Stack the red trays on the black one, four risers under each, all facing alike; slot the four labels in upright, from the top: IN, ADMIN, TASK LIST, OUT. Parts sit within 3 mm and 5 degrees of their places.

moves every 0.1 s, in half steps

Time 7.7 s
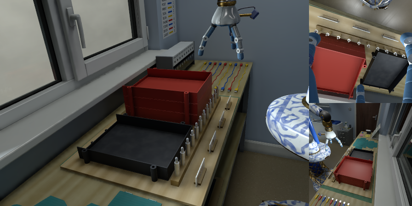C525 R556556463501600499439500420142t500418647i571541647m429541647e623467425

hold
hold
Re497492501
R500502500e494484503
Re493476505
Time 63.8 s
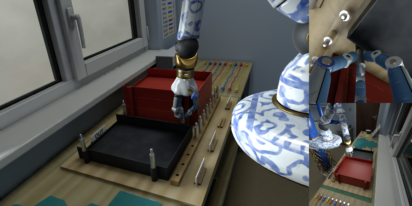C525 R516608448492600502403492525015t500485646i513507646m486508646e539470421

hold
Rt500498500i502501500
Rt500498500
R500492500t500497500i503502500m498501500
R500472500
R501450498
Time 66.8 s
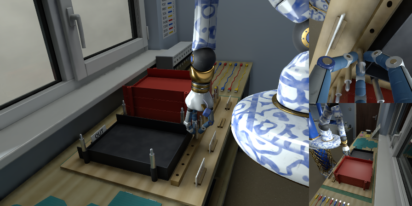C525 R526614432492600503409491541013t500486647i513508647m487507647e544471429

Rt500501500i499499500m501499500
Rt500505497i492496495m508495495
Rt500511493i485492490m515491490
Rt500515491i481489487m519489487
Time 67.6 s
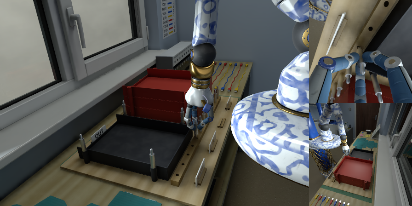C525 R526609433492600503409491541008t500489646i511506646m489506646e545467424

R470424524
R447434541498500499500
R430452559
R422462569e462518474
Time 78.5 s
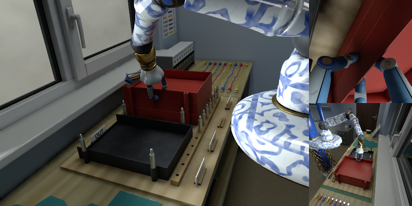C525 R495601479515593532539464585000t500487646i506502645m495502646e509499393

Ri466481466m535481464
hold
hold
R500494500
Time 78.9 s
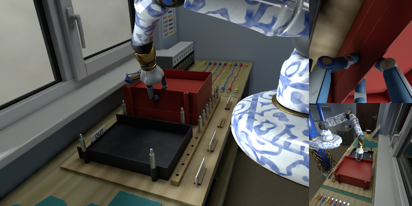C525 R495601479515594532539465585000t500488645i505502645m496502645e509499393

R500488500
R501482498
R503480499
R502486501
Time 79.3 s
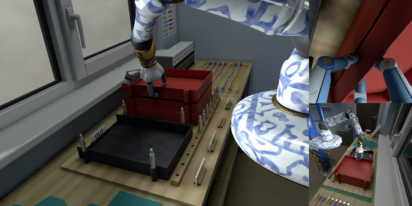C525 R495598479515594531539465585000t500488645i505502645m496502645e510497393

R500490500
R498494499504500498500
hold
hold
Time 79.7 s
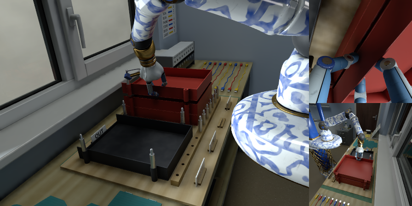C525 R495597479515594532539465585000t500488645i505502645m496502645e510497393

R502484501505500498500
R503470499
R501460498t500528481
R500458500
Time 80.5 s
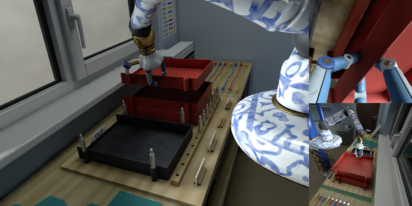C525 R495586479515593532539464585000t500488645i505502645m496502645e512491390

hold
R491498479
R482498458505500498500
R472498436
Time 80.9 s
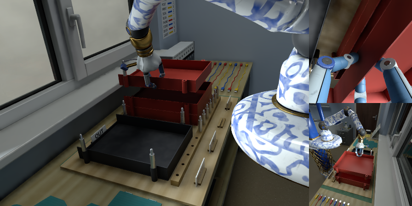C525 R492587473516593534539463584000t500488645i505502645m496502645e512491387

R466498421
R460498408
R455498401
R455498397e509510427
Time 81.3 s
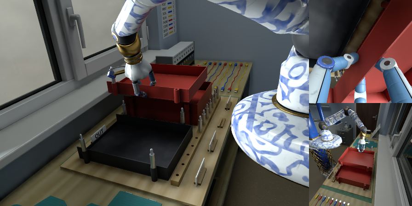C525 R483587453516593534539463584000t500488645i505502645m496502645e513492372

R455498397e510514430
R455498397e511516435
R454498398e511520440
R454498398e512522442
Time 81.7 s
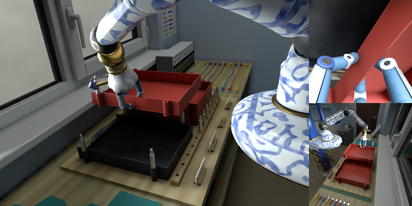C525 R473587431516593534539463584000t500488645i505502645m496502645e516494359

R456498399501500498500e512522450
R458498403e511522456
R460500408e511522460
R468508427e504524472
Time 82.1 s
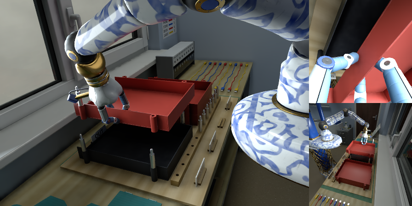C525 R464587410516593534539463584000t500488645i505502645m496502645e518498349

R477518448e499526481
R490528474e495526488
R496532491e494524494
R500522500e497516498
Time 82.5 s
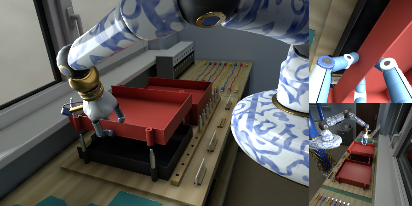C525 R462593405517593533539463584000t500488645i505502645m496502645e518503347

Re498506499
hold
hold
hold
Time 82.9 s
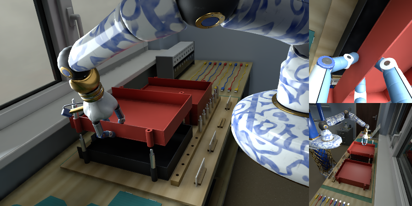C525 R462594405516593533539463584000t500488645i505502645m496502645e517504347

hold
R500498500503498499500
R503502499
R503504499
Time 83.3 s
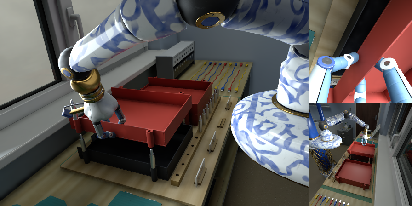C525 R462594405516593533538463585000t500488645i505502645m496502645e517504347

R502504501
R500506500
R500508500
R500508500
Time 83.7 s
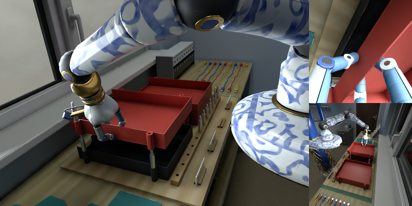C525 R462597405516593533538463585000t500488645i505502645m496502645e517505347

R502508501
R502508501
R501506498
R501506498
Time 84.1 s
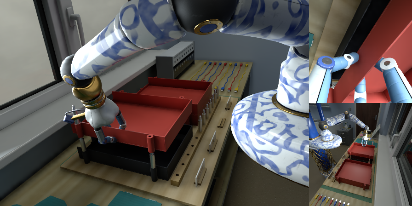C525 R462599406516593533538463585000t500488645i505502645m496502645e516506347

R500508500
R500508500e500510496
R500508500e501510494
R503506499e501508494
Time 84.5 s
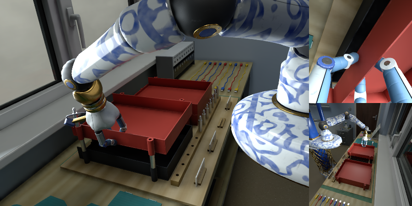C525 R462601406516593533538463585000t500488645i505502645m496502645e516507347

R500500500503500499500e503504495
R500498500e502504497
Re502504497
R501498498503500499500
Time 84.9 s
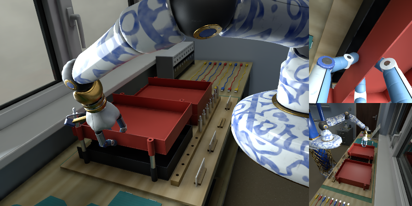C525 R462601406516593533538463585000t500488645i505502645m496502645e516508347

R502500501500500500500t500527481i467482467m534481465
Rt500521488i475486478m526486477
R500500500t500507497i493497494m507497493
Rt500497501i507505501m492505500
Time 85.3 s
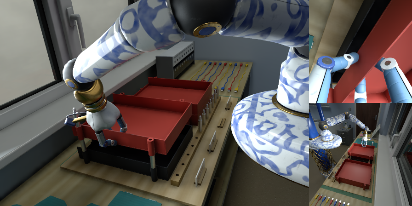C525 R462601406515593532538464585001t500488645i506503645m495503645e516507348

Rt500496502i509506502m490506501
Rt500495502i510505502m490505502
R502496501t500495502m493504502
R502476501t500492500i507504500m492504500
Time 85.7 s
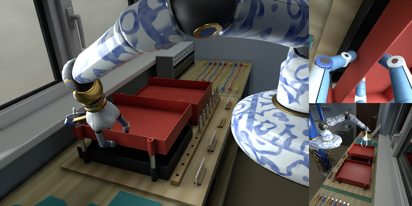C525 R462601406516593533538464585020t500482647i515509647m485509647e516507347

R503450499500498500500t500488500i510506500m490506500e514474492
R508426493500494500500t500485499i513508500m487508500e524458486
R520420486498488499500t500483499i515509500m485509500
R536446477497478498500t500483500i516509500m484509500
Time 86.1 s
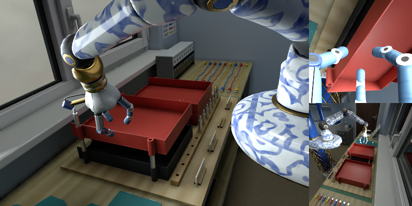C525 R465586403513594533532465588054t500464646i530517647m470517647e521498345

R548480468497468498500t500482500i517509500m483509500
R554496462497462498500t500482500i517509500m483509500
R556500458497462498500t500482500i517510500m483510500
R557500461498464496500t500485500i514508500m486508500
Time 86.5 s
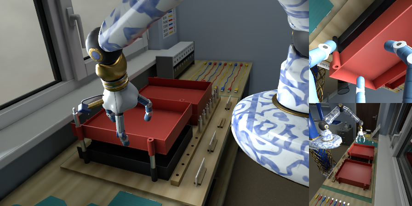C525 R477585395504594533506467594099t500442647i550528647m450528647e533486339

R557500461498464496500
R555498460495462497500
R554498462495462497500
R554502462497464498500m499501500e553458500
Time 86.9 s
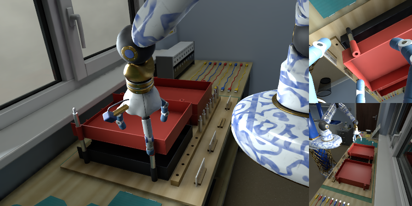C525 R487585388498595530482470594113t500435647i556532647m445532647e545475338

R554506462497464498500e550464505
R550510464495464497500e540466514
R545516468495464497500e529470518
R540524470497462498500e515474522
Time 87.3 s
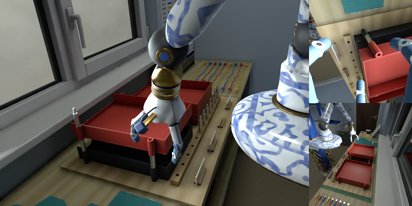C525 R498587380491596526457473586113t500435647i556532647m444532647e555467340

R537532471497462498500e504480525
R531540474495464497500
R527548476495464497500
R523554479495464497500
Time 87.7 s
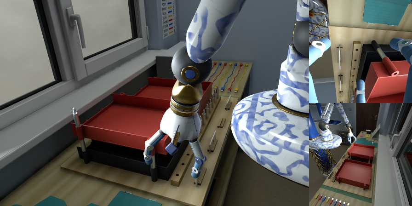C525 R506597373485597519431476568113t500435647i556532647m444532647e553465346

R522556481495462497500
R522558481495462497500
R521558480494464499500
R519548483494470499500
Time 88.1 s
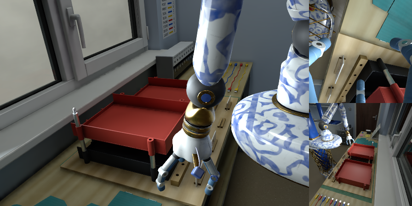C525 R510610368482598512415479548113t500435647i556532647m444532647e539468355

R514536487496476500500
R508518491497486498500
R504506498
hold
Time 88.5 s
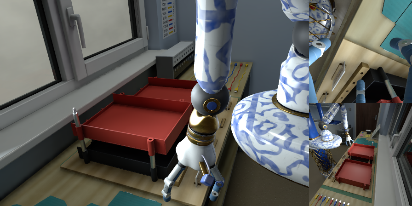C525 R512613367482598508411480540113t500435647i556532647m444532647e533471359

hold
B500499500
B498493500
B494482500
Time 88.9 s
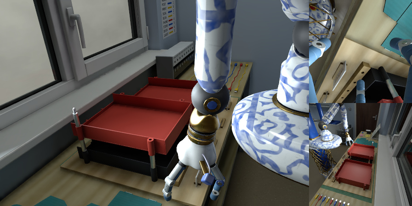C525 R513613368483598508411481541113t500435647i556532647m444532647e534471360

B490471500
B488463500
B487460500
B488461500
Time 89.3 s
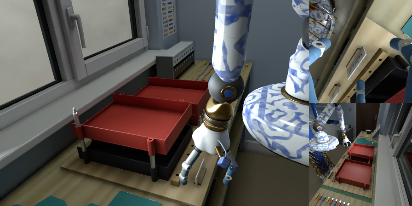C525 R524613381482598508411481541113t500435647i556532647m444532647e544471372

B489467500
B493478500
B497490500
hold
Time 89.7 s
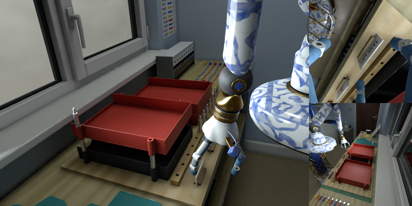C525 R530613387482598508411480541113t500435647i556532647m444532647e552471380

hold
hold
hold
hold
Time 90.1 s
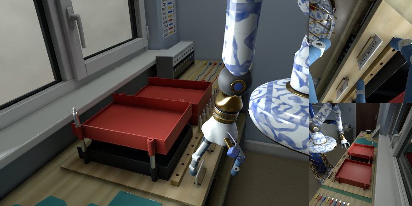C525 R530613387482598508411481541113t500435647i556532647m444532647e551471380

R501516498
R503532499
R503536499
R503532499
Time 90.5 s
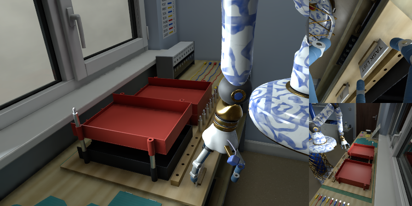C525 R530619387482598508411481541113t500435647i556532647m444532647e547476379

R503520499
R500506500
hold
Rt500503500i498499500m501499500
Rt500505500i496498500m503498500
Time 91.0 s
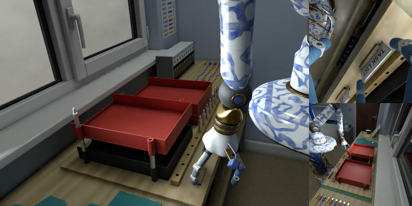C525 R531621386482598508411481541112t500437647i555532647m444532647e545478379

hold
Rm504498500
Ri496498500m504498500
Rt500499500i499500500m501499500
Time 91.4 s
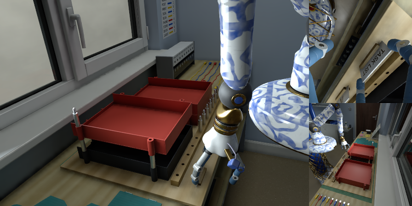C525 R531621386482598508411481541104t500440647i552530647m448530647e545478379

Rt500499500i497499500m503498500
Rt500506500i490495500m510495500
Rt500512500i483491499m517491499
Rt500500499i500501500m500501500
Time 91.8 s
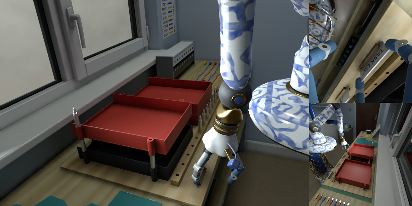C525 R531621386482598508411481541095t500447647i550526647m449526647e545478379

Rt500496500i501503500
Ri501505500m499504500
Rm500503500
Rt500499500i500502500m501502500
